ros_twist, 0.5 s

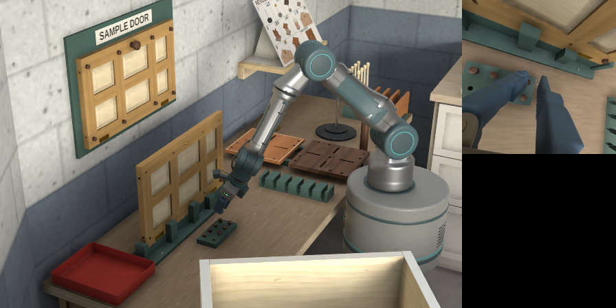R 525 282 82, 49 -20 -85, -8 -98 18, 21. Base. Camera -473 2214 1310, 40 -81 -43, -90 -45 0

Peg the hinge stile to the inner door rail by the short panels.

twist: {linear: {x: -0.029, y: 0.105, z: 0.007}, angular: {x: -0.06, y: 0.67, z: -0.10}}
gripper: {position: 0.021}
cmd_vel: {linear: {x: 0.000, y: 0.000}, angular: {z: 0.000}}
